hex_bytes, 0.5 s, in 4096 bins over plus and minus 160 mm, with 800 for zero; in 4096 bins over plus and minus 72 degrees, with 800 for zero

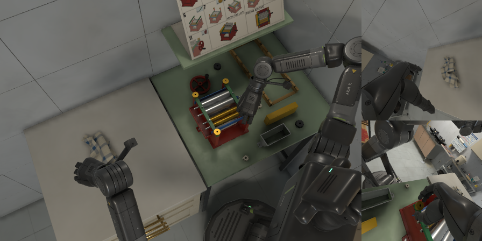R 238 1176 554, 1 100 1, -43 1 -90, 33, tips 15 23 124, 24 70 125, 6 71 126, -10 40 66, -21 39 60. L -270 941 252, 0 100 0, 89 0 -45, 96, tips 15 12 123, 21 -106 124, 4 -106 125, -13 -107 122, -28 -104 102. Base. Camera 1329, -3 91 42, 100 3 0

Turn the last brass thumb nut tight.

88E8548037FD7F860BA868008008008008008008008008008008008008008008007F67F8804800800800000800800800800800800800800800800800800800800800800800800
